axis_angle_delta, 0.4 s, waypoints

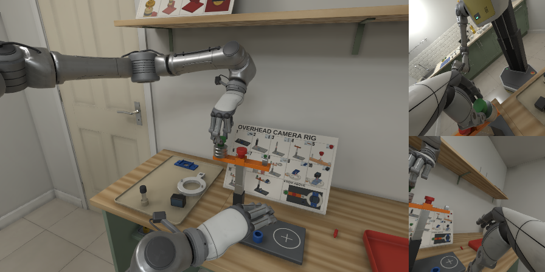R 709 77 224, 46 59 -66, 75 14 64, 104, tips 9 -10 133, 25 112 135, 6 113 135, -11 113 131. L 657 335 336, 1 -1 -100, 47 88 -1, 28, tips 15 -27 134, 27 -71 136, 7 -71 135, -11 -46 60. Base. Camera 640 -344 624, -5 92 -38, 100 5 -1

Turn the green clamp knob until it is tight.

right position: -0.1 0.1 0.1; thumb: 0.0 0.0 0.0; index: 0.0 0.0 0.0; middle: 0.0 0.0 0.0; ring: 0.0 0.0 0.0
left position: -0.1 0.2 -0.1; rotation: 0.01 0.02 1.00 42.4; gripper: 3.4; thumb: -0.1 0.4 0.0; index: -0.1 -0.5 0.0; middle: 0.0 -0.5 0.0; ring: 0.0 0.1 0.0
base: 0.0 0.0 0.0
